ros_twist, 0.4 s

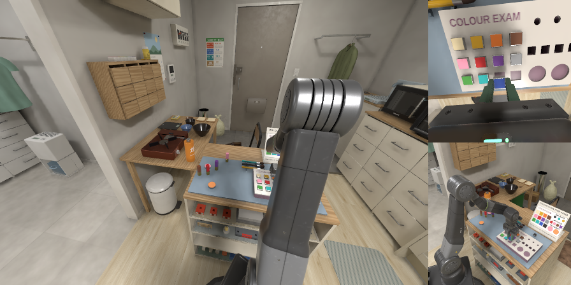R 491 80 84, 0 1 -100, 42 -91 -1, 25. Base. Camera -96 52 639, 69 50 -52, 58 -81 0

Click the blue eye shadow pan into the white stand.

twist: {linear: {x: 0.000, y: -0.002, z: -0.014}, angular: {x: 0.00, y: 0.00, z: 0.00}}
gripper: {position: 0.000}
cmd_vel: {linear: {x: 0.000, y: 0.000}, angular: {z: 0.000}}
